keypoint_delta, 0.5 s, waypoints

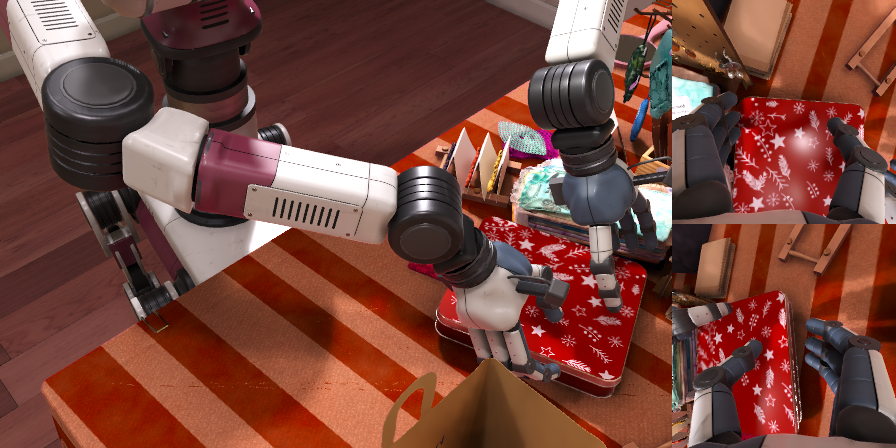R 233 640 473, 63 78 -4, -45 32 -84, 50, tips 0 -35 145, 23 33 146, 0 33 146, -23 33 147. L 353 635 576, 40 87 -30, -47 -8 -88, 104, tips 0 61 145, 23 -60 147, 0 -60 147, -23 -61 147. Camera 716, 0 70 72, 100 0 0

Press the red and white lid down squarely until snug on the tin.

R504508499500501497504499505t500500500i500500500m500500500r500500500 L502506501497500496501500504t500500500i500500500m500500500r500500500
